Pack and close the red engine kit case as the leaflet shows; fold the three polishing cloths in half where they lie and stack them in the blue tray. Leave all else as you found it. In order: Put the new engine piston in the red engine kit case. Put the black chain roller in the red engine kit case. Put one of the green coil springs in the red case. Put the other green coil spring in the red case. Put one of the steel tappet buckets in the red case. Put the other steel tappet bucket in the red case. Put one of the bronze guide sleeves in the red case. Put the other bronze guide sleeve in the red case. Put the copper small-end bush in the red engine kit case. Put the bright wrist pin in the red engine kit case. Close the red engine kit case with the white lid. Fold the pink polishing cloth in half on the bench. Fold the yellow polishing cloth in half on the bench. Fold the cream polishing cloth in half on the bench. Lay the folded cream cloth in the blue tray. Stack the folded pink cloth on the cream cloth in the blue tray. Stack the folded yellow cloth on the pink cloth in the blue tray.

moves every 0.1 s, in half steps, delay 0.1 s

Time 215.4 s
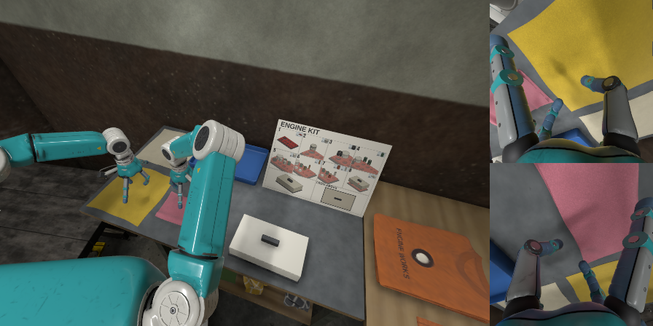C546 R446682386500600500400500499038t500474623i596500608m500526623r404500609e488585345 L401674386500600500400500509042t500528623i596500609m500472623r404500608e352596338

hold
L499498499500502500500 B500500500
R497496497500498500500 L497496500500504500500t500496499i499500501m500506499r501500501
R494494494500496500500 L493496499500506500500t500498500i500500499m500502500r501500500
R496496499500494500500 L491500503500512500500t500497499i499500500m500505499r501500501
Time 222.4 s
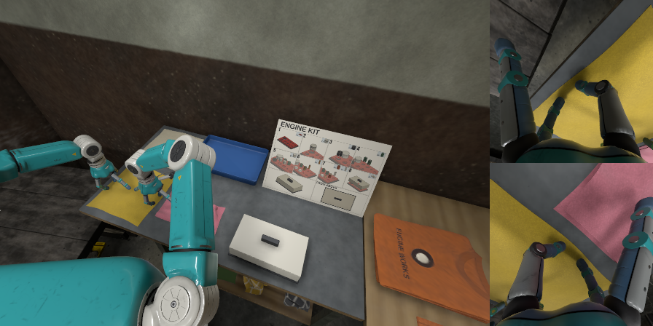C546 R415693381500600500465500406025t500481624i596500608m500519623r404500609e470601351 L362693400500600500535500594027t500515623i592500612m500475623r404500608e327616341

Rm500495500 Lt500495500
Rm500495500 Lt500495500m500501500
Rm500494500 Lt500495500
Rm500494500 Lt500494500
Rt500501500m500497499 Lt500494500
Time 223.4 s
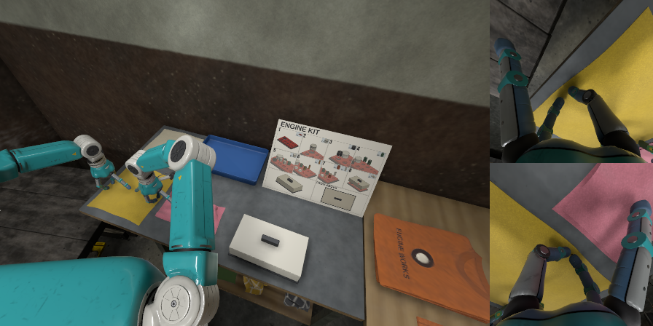C546 R415694380500600500465500406007t500488622i594500610m500508621r405500610e470601351 L362693400500600500535500594011t500501623i592500612m500476623r403500608e327616341

Rt500502502 Lt500490492i499500501m500519492r505500504
Rt500504501 Li496500503r507500506
Rt500504501 Lt500495497i496500503m500509496r506500505
Rt500505500 Lt500503505i506500495m500498504r494500495
Lt500503504
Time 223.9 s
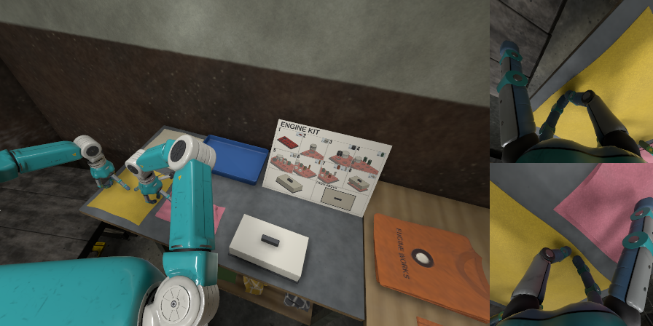C546 R415693381500600500465500406007t500491624i596500609m500512623r404500608e470601351 L362693400500600500535500594000t500496620i589500615m500486620r411500615e327616341

Rt500506497i499500501m500493497r501500501 Lm500499503
Rt500510494i495500504m500486493r504500504 Lm500503501
Rt500511492m500482490r505500504 Lm500504500
Ri495500504m500487492r505500504 Lm500505500r499500499
Rt500500502i504500497m500501503r497500498 Lm500505500
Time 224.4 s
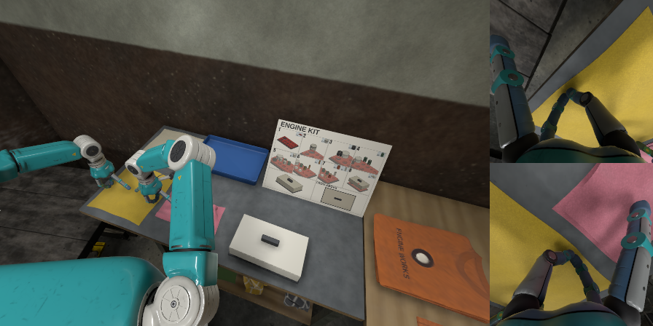C546 R415694380500600500465500406000t500497621i592500612m500506621r408500612e470601351 L362693400500600500535500594000t500499623i596500609m500486624r404500609e327616341

Rt500501502m500500503 Lm500506499
Rm500499502 Lt500499499m500504498
Rt500504500m500495500 Lt500494497i499500501m500510495r501500500
Rm500493502 Lt500490494i496500503m500516491r503500502
Lt500488493i494500505m500518490r505500504
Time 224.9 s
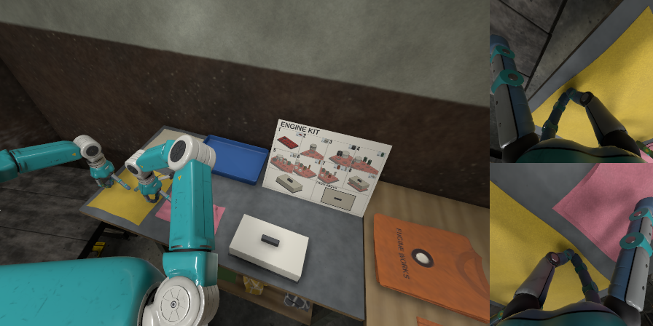C546 R415693380500600500465500406000t500496625i597500608m500506625r404500609e470601351 L362693400500600500535500594000t500498623i595500610m500489623r407500612e327616341

R500498500m500492499 L500498500t500489493r505500504
Rt500511494i499500501m500489493r501500501 Li495500504m500517490r504500503
Rt500516491i496500503m500482489r505500504 Li495500504
Rt500518489i493500505m500478486 Li494500504r502500501
Rr505500504
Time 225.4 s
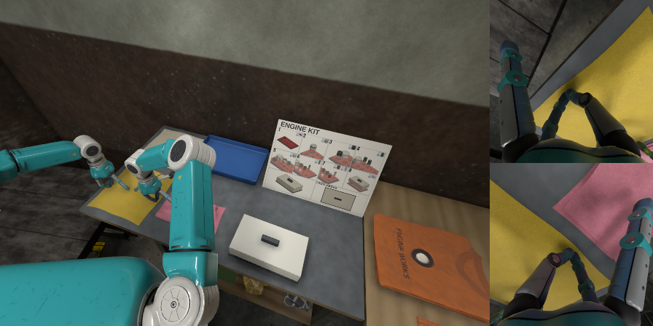C546 R415693380500600500465500406000t500496625i593500611m500504626r407500611e470601351 L362693400500600500535500594000t500497622i587500616m500489623r415500618e327616341

Ri495500504r505500504
Ri494500504r505500504 Li497500502
Rr506500504 Li496500502r497500498
Ri494500504r506500504
Ri494500503r506500504
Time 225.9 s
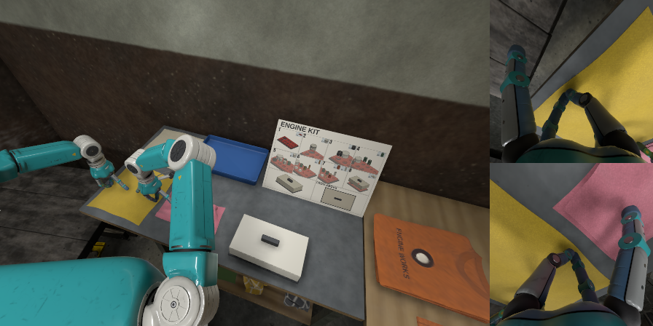C546 R415693380500600500465500406000t500497625i585500617m500505627r415500617e470601351 L362693400500600500535500594000t500497622i581500620m500489623r419500620e327616341

Ri494500503r506500503 Li497500501
Ri494500503r505500503 Li497500502
Ri496500502 Li496500502
Ri497500502r504500502
Ri497500502r502500501 Li499500500
